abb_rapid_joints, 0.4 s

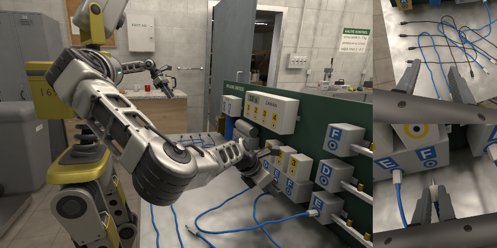R joints 49 45 -71 91 -154 52 59, 578 -238 69, 67 1 -74, 1 -100 0, 12. L joints 98 115 -89 128 -80 64 -12, 337 406 286, 53 -24 -81, -41 -91 0, 46. Torso joints 472. Base. Camera 198 -696 445, 20 94 -29, 98 -20 1
T_ROB_R: MoveAbsJ [49.0,45.4,-70.7,91.3,-154.1,51.7,58.8], vmax, fine, tool0;
T_ROB_R: g_MoveTo 12.4;
T_ROB_L: MoveAbsJ [98.1,114.7,-89.0,127.6,-80.1,63.7,-12.5], vmax, fine, tool0;
T_ROB_L: g_MoveTo 46.4;
Set_torso [472.3];
Set_base [0.0,0.0,0.0];

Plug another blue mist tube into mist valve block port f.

T_ROB_R: MoveAbsJ [50.2,43.3,-70.7,86.9,-152.6,50.5,56.8], vmax, fine, tool0;
T_ROB_R: g_MoveTo 0.3;
Set_base [0.1,0.0,0.0];
